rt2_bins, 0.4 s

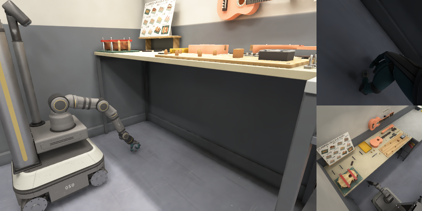R 566 -5 8, 0 0 -100, 100 0 0, 19, tips 13 18 91, 14 61 92, 5 37 62. Base. Camera -129 -1201 877, 59 74 -32, 78 -62 -1

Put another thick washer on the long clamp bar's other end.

0 129 128 123 128 128 128 196 128 128 128 128 128 128 128 128 128 128 128 128
